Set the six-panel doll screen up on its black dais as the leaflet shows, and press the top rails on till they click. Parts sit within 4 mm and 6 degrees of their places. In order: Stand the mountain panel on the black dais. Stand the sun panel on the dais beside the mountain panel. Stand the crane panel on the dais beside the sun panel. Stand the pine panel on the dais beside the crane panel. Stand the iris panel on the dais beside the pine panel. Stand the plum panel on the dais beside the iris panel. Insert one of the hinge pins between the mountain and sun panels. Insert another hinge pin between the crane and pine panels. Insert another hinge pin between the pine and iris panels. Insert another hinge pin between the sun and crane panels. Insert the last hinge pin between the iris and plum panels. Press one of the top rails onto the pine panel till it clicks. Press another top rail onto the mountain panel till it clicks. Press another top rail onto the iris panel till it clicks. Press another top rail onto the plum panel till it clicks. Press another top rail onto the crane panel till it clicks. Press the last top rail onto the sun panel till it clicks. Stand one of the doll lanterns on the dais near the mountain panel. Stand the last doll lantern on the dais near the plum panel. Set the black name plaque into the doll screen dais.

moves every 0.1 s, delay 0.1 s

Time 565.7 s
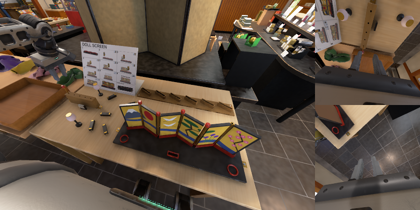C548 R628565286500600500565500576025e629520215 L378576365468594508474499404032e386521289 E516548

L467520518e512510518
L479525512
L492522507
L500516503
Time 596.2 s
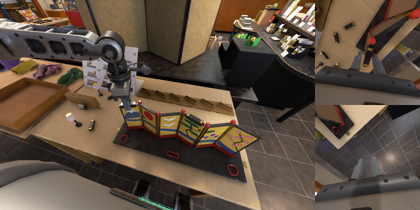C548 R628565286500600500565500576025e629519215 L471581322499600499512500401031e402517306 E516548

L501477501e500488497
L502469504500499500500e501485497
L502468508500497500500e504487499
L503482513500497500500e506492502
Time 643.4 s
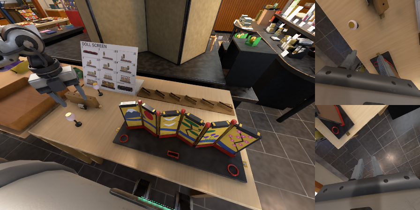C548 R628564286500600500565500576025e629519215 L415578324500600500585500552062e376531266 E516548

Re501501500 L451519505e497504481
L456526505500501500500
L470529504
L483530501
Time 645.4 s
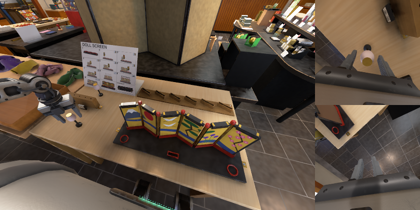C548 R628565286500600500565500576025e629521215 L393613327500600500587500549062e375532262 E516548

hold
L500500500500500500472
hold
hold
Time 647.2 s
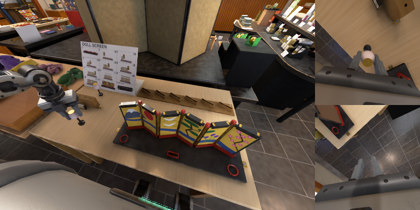C548 R628565286500600500565500576025e629520215 L407602323499600501590500543037e374532260 E516548

L551486483499507499500
L550486483499507499500
L551486484500507499500
L551487484500507500500
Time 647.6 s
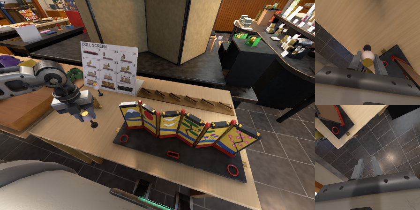C548 R628565286500600500565500576025e629520215 L431595315500600500595500532037e377532271 E516548

L551490484500506500500
Re500501500 L550497484e522495546
L546505485499501499500e526495545
L533516489
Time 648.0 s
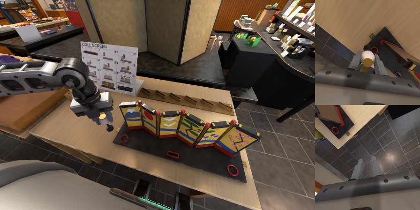C548 R628565286500600500565500576025e629521215 L453592308499600501597500525037e386530290 E516548

L519524494
L507523498
L502518500
L500511500
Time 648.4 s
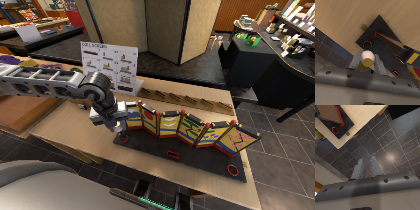C548 R628565286500600500565500576025e629521215 L461600305500600500597500525037e391532296 E516548

L500505500
hold
hold
hold
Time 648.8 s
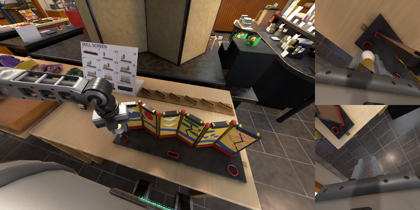C548 R628565286500600500565500576025e629521215 L461604306500600500597500526037e391533296 E516548

L499504500
L499508500501500499500
L499509500
L499508499
L500508500
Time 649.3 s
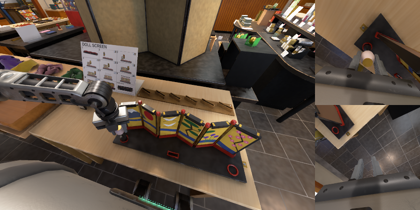C548 R628565286500600500565500576025e629521215 L460607305501600501597499526037e390534296 E516548

L500508500
L500505500
L500502500
hold
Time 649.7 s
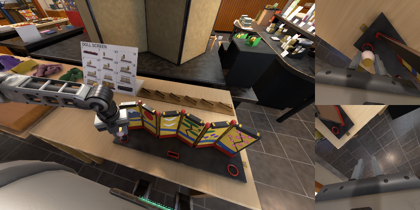C548 R628565286500600500565500576025e629521215 L460609305501600501597499525037e391535296 E516548

hold
L500500500
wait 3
L500500500500500500516
hold
hold
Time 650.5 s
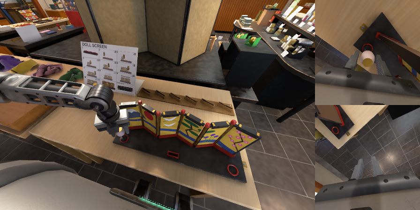C548 R628565286500600500565500576025e629521215 L460609305501600501597499526053e391535296 E516548

hold
L500496500
L500485500
L499472501501500500500
L498460501
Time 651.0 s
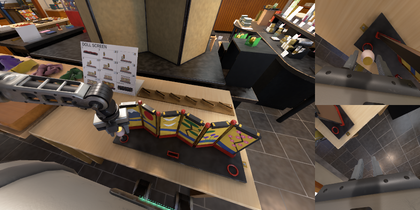C548 R628565286500600500565500576025e629521215 L460605305501600501597499526053e390533295 E516548

L493457503502500501500
L484464507503500502500
L476476511503500501500
L473489512503500501500
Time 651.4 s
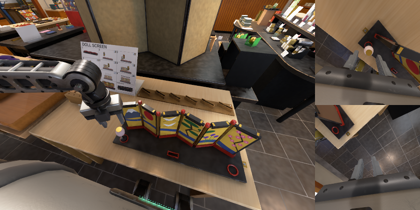C548 R628565286500600500565500576025e629521215 L455588308500600505597499525053e384530287 E516548

L471498517504500501503
L467502527505500502500
L469503536505500502500
L480503544505500502500
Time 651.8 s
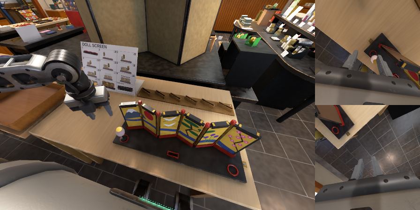C548 R628565286500600500565500576025e629521215 L444587315498599510597499525056e380530279 E516548

L492503545505500502500
L500502539505500501500
L501502537505500501503
Re500501500 L494502542506500502500e509496517
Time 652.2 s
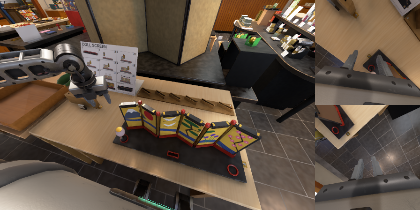C548 R628565286500600500565500576025e629521215 L439588335496598518597499525056e383531285 E516548

L485503548506500502500
L477502549507500502500
L471502547507500502500
L467502545507500501500
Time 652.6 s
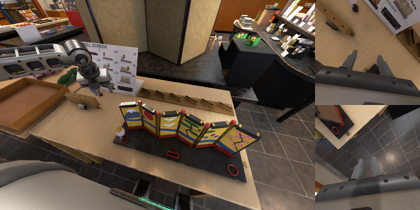C548 R628565286500600500565500576025e629521215 L433589353493597525597500525059e385530289 E516548

L464502544506500501503
L462502542506500502500
L462502541506500502500
L462502538505500501500
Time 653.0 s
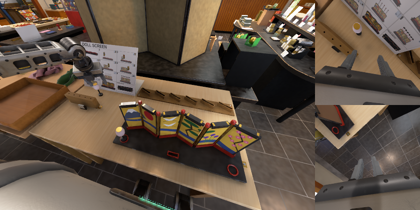C548 R628565286500600500565500576025e629521215 L418590372491594533597500525062e387531291 E516548

L465504534505500501500
L471509527e509501512
L479513519
L490516510
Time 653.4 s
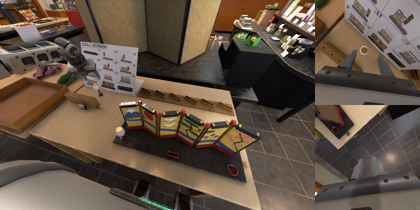C548 R628565286500600500565500576025e629521215 L401594388490592539597500525062e392532297 E516548

L497516503
L500510500
L500505499
hold
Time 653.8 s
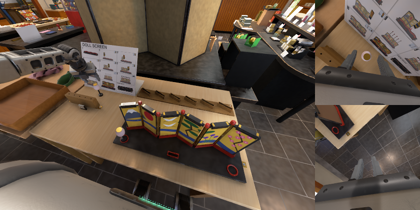C548 R628565286500600500565500576025e629521215 L400599389490591539597500525062e393534298 E516548

hold
hold
L501508500
L502516500
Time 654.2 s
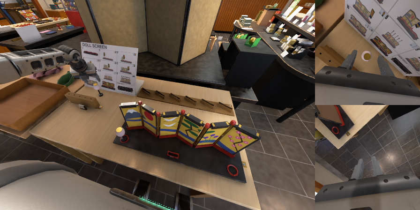C548 R628565286500600500565500576025e629521215 L400600389490591539597500525062e393534299 E516548

L501518500
L500516499
L501515499
L501514500
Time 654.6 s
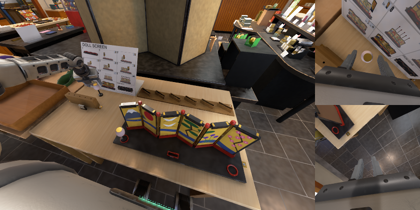C548 R628565286500600500565500576025e629521215 L400608389490591539597500525062e394537299 E516548

L500513501
L499512500
L500507500
hold
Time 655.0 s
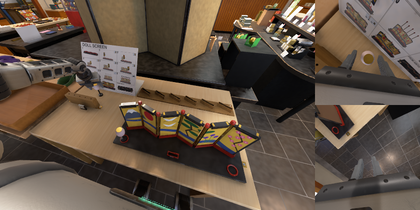C548 R628565286500600500565500576025e629521215 L400613389490591539597500525062e395538300 E516548

hold
L500500500500500500472
hold
hold
hold
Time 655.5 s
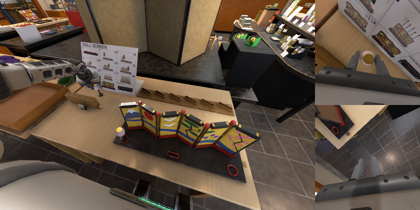C548 R628565286500600500565500576025e629521215 L400613389490591539597500525037e395538300 E516548

hold
hold
L501488500500501500500
L504475499500503500500
L516466495500506500500
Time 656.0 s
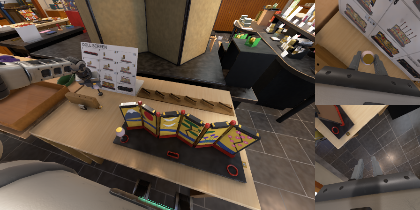C548 R628565286500600499565500576025e629521215 L401609389490591539597500524037e395538300 E516548

L529463492500508500500
L540468490500509500500
L547476488500510500500e498490500
L551483486500510500500e501492502
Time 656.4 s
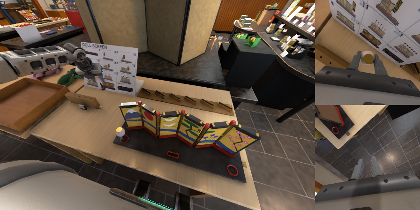C548 R628565286500600500565500576025e629521215 L414595386495591541599500512037e391533297 E516548

L553486486500511500500e506494505
L553488486500511500500
L553489486499511500500
L553489486500512499500
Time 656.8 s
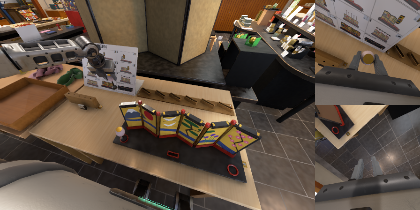C548 R628565286500600500565500576025e629521215 L437588379501591541600501496037e393530299 E516548

L554488486500512499500
L553488484500512500500
L552488483500512500500e518491515
L551488481500513500500e519492515
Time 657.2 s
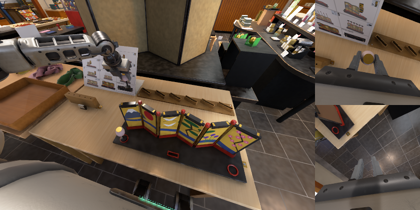C548 R628565286500600500565500576025e629521215 L463583372510591540597501475037e401527306 E516548

L551488480499513500500e520495515
L550489477499513500500e520495514
L549489476500513500500e523494514
L548487474500513500500e524491513
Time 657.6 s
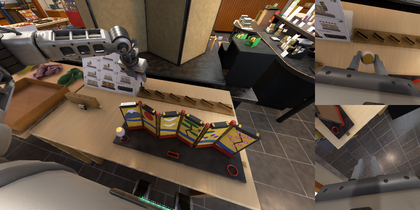C548 R628565286500600499565500576025e629521215 L485578362517591537590501457037e410525312 E516548

L548487472500513499500
L546488470500512499500
L545488468500512500500
L544488467500513500500
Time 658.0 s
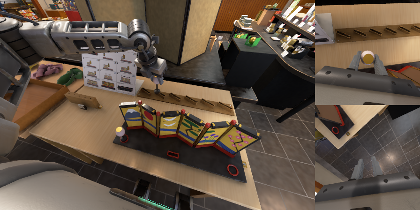C548 R628565286500600500565500576025e629521215 L503573351523591534582500443037e418522316 E516548

L543488465500513500500
L540488464500513500500e532490507
L539488463500513500500e532488505
L539488461500512499500e534488503
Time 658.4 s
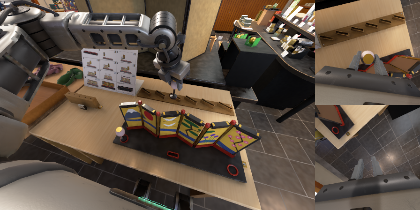C548 R628565286500600500565500576025e629521215 L521568336529591529569501428037e432519320 E516548

L538489459499512499500
L536488459499512500500
L536488459500512500500
L536488459500512500500
